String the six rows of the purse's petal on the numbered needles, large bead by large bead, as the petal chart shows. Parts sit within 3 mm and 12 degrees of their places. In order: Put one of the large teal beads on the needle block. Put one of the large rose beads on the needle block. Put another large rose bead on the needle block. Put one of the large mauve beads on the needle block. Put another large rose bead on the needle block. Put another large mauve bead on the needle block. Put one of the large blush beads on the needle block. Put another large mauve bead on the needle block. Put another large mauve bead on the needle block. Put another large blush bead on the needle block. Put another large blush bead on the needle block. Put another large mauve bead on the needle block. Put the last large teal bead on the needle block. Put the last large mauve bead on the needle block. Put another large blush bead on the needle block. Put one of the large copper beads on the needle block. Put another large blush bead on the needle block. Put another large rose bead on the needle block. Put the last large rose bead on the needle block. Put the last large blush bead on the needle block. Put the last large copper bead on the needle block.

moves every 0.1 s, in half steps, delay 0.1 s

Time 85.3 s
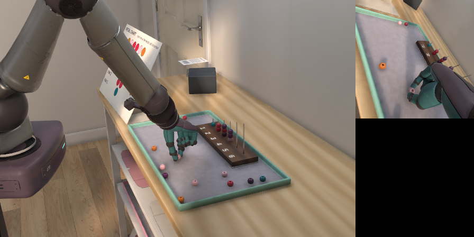C523 R493643529500600500555500584002t515534624i516559625m506544571r490540563l479540556e449521462

R556436519m500500497r500500497l500500498
R583428528
R597428534m500500497r500501497l500501498
R605434534
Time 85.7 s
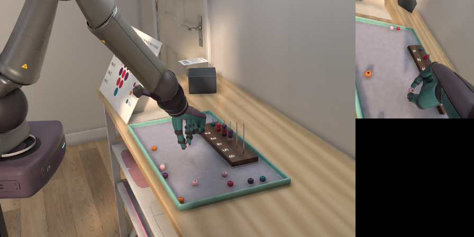C523 R501634532500600500555500584002t515534625i516559626m507544568r490540559l479540554e444514475

R609440533m500500497l500501498e520508574
R609448533r499501499e530520563
R603458534
R581476526i501491497m500501498r500501499
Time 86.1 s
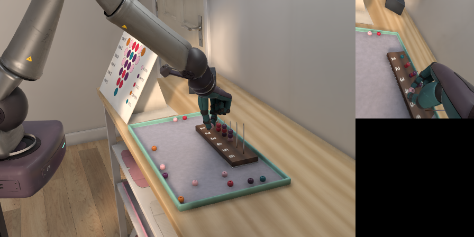C523 R520624539500600500555500584002t515534625i516559626m507544564r490541557l478541552e446514488

R554490517
R528498507
hold
R502498500
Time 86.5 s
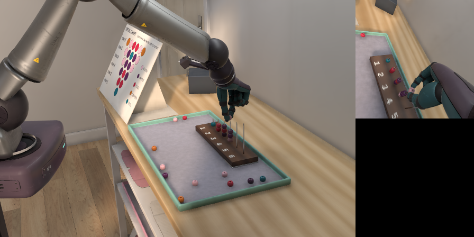C523 R531621543500600499555501584003t515534625i516560625m507545562r490542556l478541551e451519493

hold
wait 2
R496502496
R496506496
R496510496
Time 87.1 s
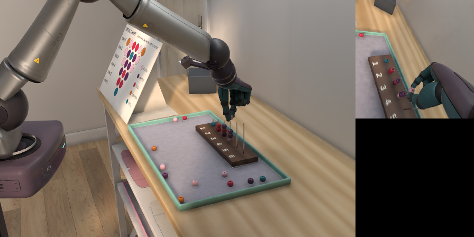C523 R532621543500600500555500584003t515534625i516560625m507545562r490542556l478541551e451519493

R498510498
R498512498
R498512498
R498512498
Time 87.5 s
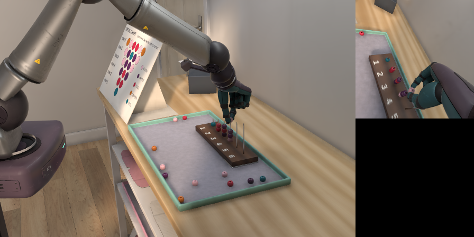C523 R531623543500600500555500584003t515534625i516560625m507545562r490542556l478541551e452520493

R498512498
R498512498
R498512498
R498512498
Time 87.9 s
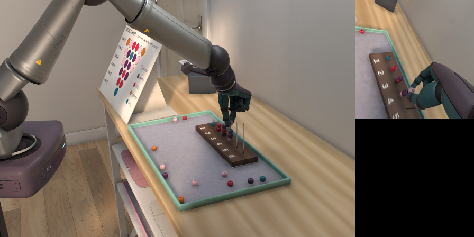C523 R531626543500600500555500584003t515534625i516560625m507545562r490542556l478541551e453521493

R498512498t501505499i501495499
R498510498t500499500i500499500
Rt500498500i500502500
R498502498t500496500i500504500
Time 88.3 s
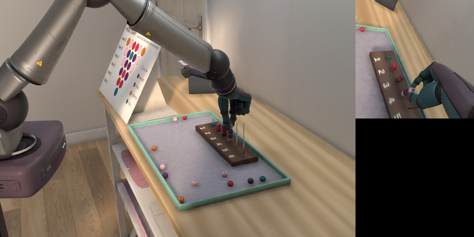C523 R531628543500600500555500584004t516533625i516560626m507545562r490542556l478541551e454522492

Rt500495500i499506500m500500502r500499502l500499501
Ri499504500m500499507l500499504
Rm500499505r500499506l500499503
Rm500498505r500499504l501499505
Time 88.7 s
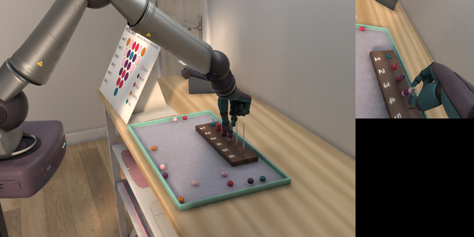C523 R531629543500600500555500584012t515528625i515566626m507544565r490541558l478540553e455522492

R498496498m500498504l501499504
R498482498r500500502l501499504
R494464496502500500500m500500502r500500502l500500502
R482440490502494500500m500501502r500500502
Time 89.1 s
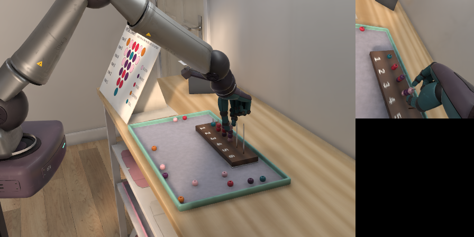C523 R531628543500600500555500584011t515527625i515566626m507542571r490540563l479539558e454522492

R464426481502488500500r500500502
R433438464500476500500
R407464450500466500500m499501501r500500502e445458459
R393496443500460500500m499501501
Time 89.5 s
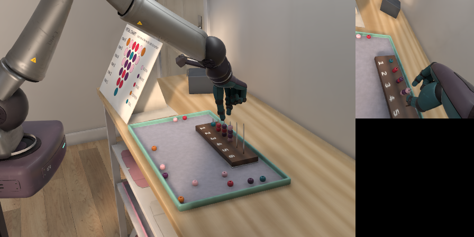C523 R526618540500600500549499587012t515527625i515566626m507542573r490540565l479539559e447516489

R393516445500456500500m500501501
R395528446500454502500
R397536448500454502500
R397544446500454502500
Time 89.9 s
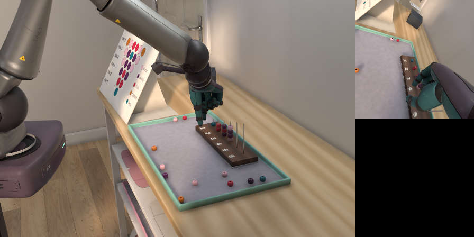C523 R509619530501600500526500596012t515527625i515566626m506543574r490540566l479539559e440511481

R397552446500454500500
R401558448500458500500
R407562452500464502500
R429556464500474502500
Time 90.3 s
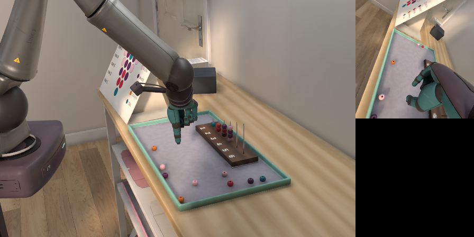C523 R492627521501600500500500600012t515527625i515566626m507543574r490540566l479539559e439511474

R453544475
R476526489
R488512494
hold
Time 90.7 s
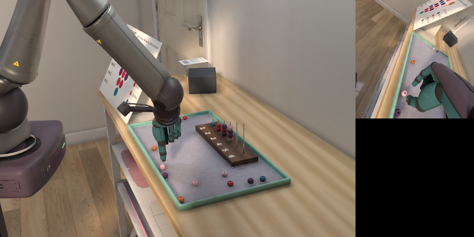C523 R482635516500600500489500599012t515527625i515566626m507543574r490540566l479539559e441513470

hold
hold
R500516500
R500532498500498500500
R498540498e532524495
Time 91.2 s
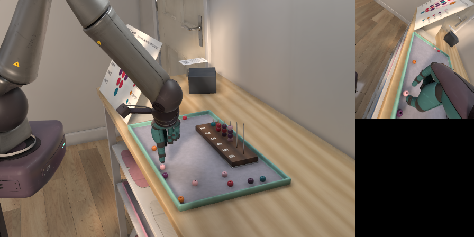C523 R482636516500600500489500599012t515527625i515566626m507543574r490540566l479539559e442513470

R498536498
R498524500
R498516500
hold
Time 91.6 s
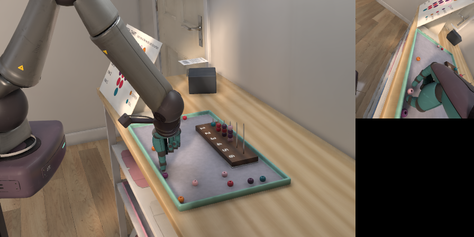C523 R482643516500600500488500599012t515527625i515566626m507543574r490540566l479539559e447517469

R498504498
hold
Rt500506500i501494500
hold
Rt500507499i501493499
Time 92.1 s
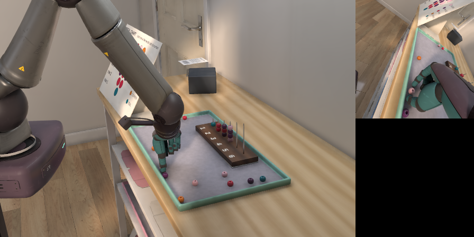C523 R482644516500600500488500599011t515528625i515566626m507543574r490540566l479539559e447518468

Rt500506499i501492499
Rt500503500i500496500
Rt500504499i500494498r500500499
Rt501508497i501490496m500500497r500500497l500500498
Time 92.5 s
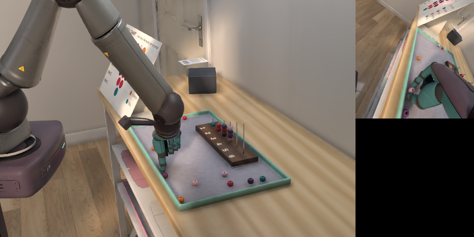C523 R482644516500600501488499599004t515533625i516562626m507544574r490540566l479539559e447518468

Rt501510496i502489496l501500497
R500494500t501510497m500500497r500500497
R502480500m500500497r500500497l501501498
R516462506500506500500m500500497l500500498
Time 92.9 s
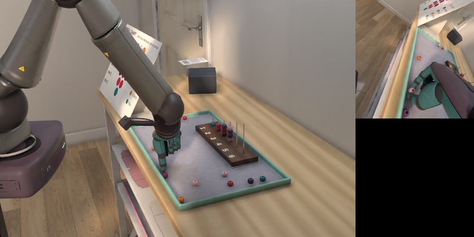C523 R482644516500600500488500599002t515534624i516560625m507544571r491540563l479539557e447518468

R542444513500514500500m500500497r500500497l500500498
R569436520500524500500
R587434526500534500500t502510497m500500497r499500497l500501498
R593438528500540500500
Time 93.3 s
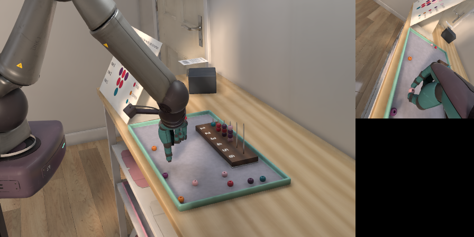C523 R488636518500600500494500600003t515534624i516560625m507544568r491540560l479540554e444514471

R593442528500542498500m500500497r500501498l500501498
R591448528500542498500
R591452528500544498500
R593454528502544498500m500501498r500501499l500501499
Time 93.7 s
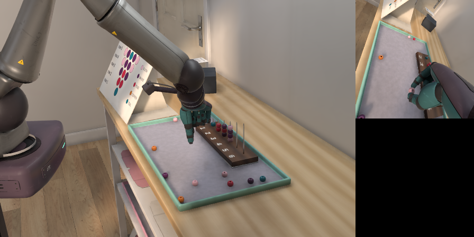C523 R504626523500600500518500598003t515534624i516560625m507544564r490541558l479541552e443513476

R599456530500544498500
R601460530500540500500e523512549
R605468532500536500500r499501499e531520553
R591482528500528498500
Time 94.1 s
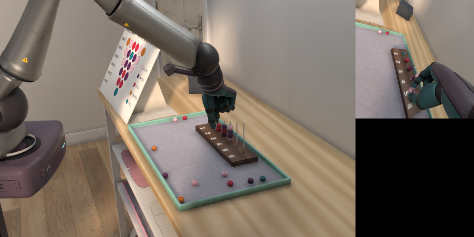C523 R521619528500600500543500590003t515534624i516560625m507545562r490541557l478542551e445514483

R567498520500518498500
R536506511
hold
R504502500
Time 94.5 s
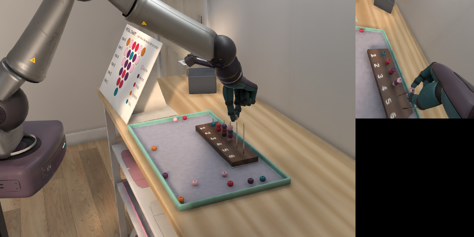C523 R534618533499600500554501584003t515534624i516560625m507545562r490542556l478542551e450518489

hold
Rt503511497i501491498r500501500
hold
hold
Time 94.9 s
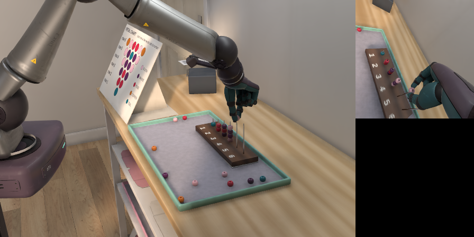C523 R535618533500600500554500584003t515534624i516560625m507545562r490542556l478542551e451518489

R496500496
R496504494
R496508494
R496510496
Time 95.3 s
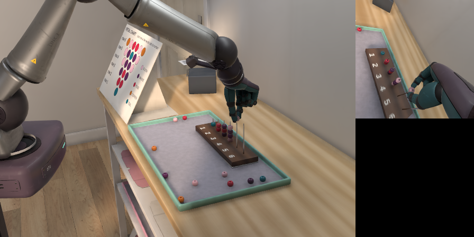C523 R535618533500600500554500584003t516535624i516560626m507545562r490543556l478542551e451518489

R498512498
R498512500
hold
hold
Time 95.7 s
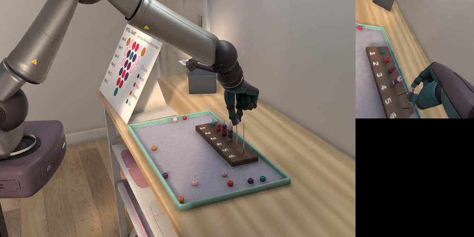C523 R535621533500600500554500584003t516535624i516560626m507545562r490543556l478542551e452519489

hold
hold
R498516498
R498536498t501509497
R498560498
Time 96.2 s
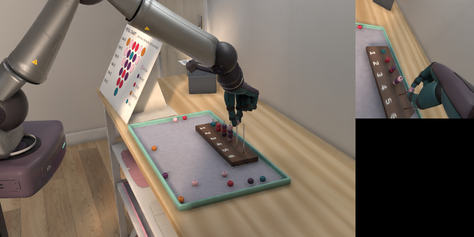C523 R535622533500600500554500584003t516535624i516560626m507545562r490543556l478542551e452520489

R498572498
R498570498
R496560498t501507498i501492497
R496540498t500502499i500497499
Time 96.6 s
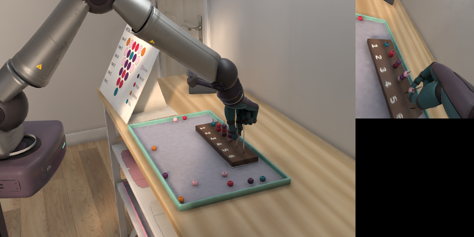C523 R535633533500600500554500584003t515534624i516560626m507545562r490543556l478542551e458525487

R498522498t500499500i500501500
Rt500497500i500504500
R498496498t501496500i500505500
R498480498t500495500i499506500m500499505r500499502l501498502
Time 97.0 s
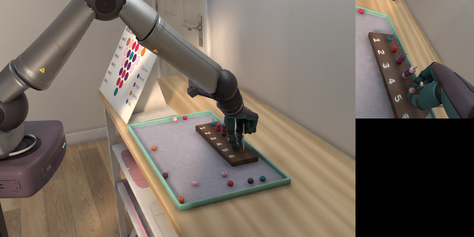C523 R535638533500600500554500584006t515532624i516562626m507545562r490543556l478542551e461528486

R498462498t500497500i500503500m500499504r500498506l500499503
R498430498i500501500m500499507r500499504l500498506
R496404496502500500500m500500504l500499504
R490392490r500500502l500500502e446450513
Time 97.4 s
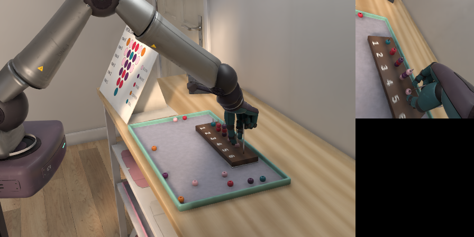C523 R535633533500600500554500584012t515528624i516567626m507544567r490541561l478540555e458525486

R483400478i500499499m499500502l501500502
R481422446m499500502r500500502
R486448412m500500502r500500502
R497486384500502500500i499500500m500500502r500500502l500500501
